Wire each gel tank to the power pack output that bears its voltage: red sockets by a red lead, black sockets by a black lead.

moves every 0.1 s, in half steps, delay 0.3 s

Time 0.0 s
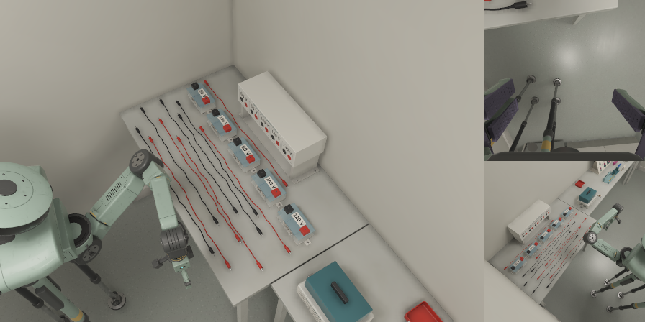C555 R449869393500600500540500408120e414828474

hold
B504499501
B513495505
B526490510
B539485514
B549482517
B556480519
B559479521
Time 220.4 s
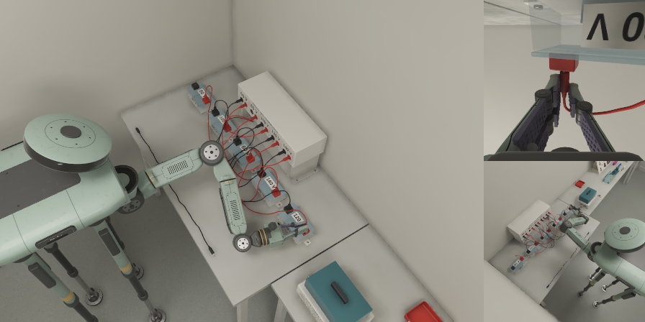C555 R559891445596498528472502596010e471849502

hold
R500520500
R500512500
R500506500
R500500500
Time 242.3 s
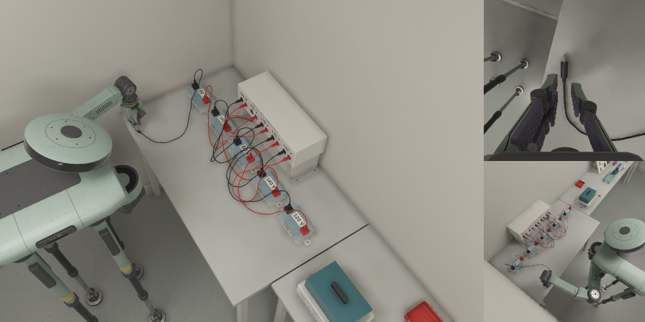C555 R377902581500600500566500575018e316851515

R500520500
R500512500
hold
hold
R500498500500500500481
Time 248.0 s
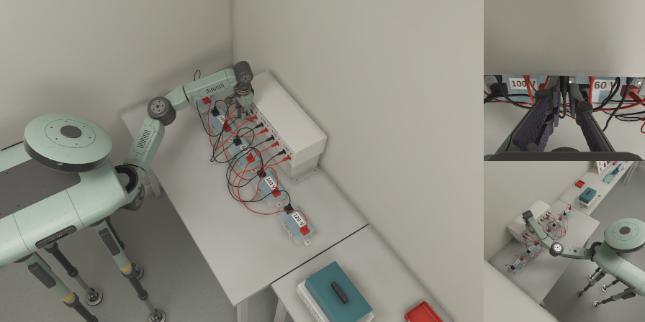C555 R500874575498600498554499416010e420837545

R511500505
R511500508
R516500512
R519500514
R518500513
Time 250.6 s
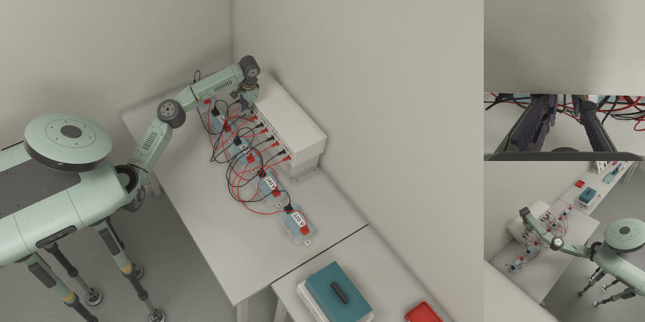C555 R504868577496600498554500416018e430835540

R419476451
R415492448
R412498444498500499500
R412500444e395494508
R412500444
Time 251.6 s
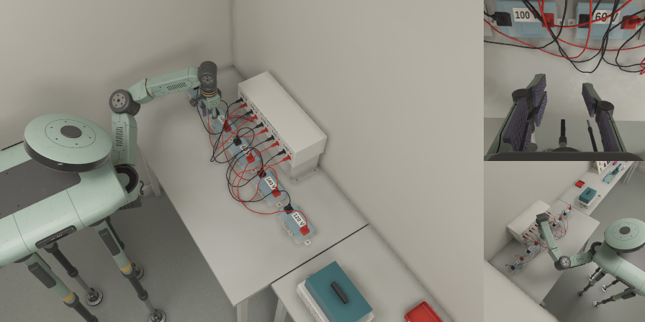C555 R464854552498600500554501416049e384826546

R471502482
R489500492
hold
hold
hold
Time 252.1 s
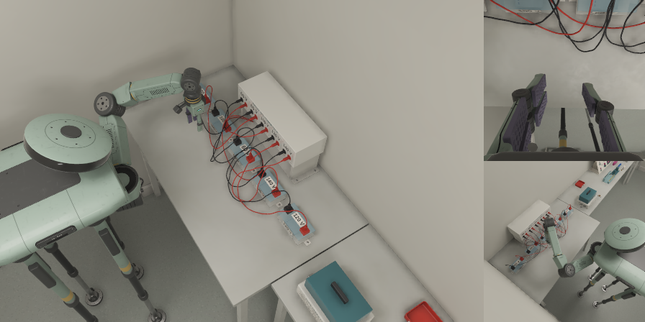C555 R452854545499600499554500416049e369828545

hold
hold
hold
hold
hold
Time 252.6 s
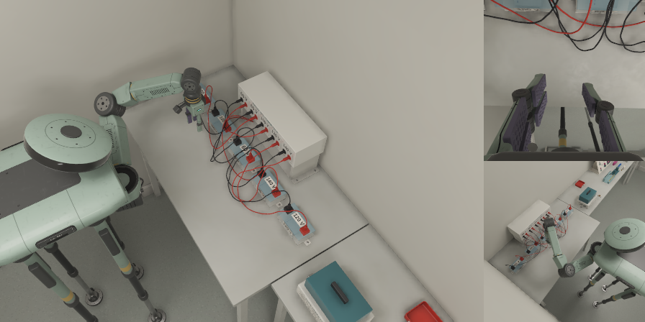C555 R452854545498600499554500416049e369828545

hold
hold
hold
hold
hold
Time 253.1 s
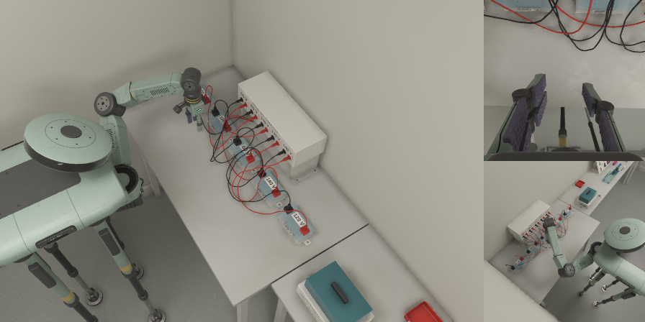C555 R452854545498600499554500416049e369828545

done
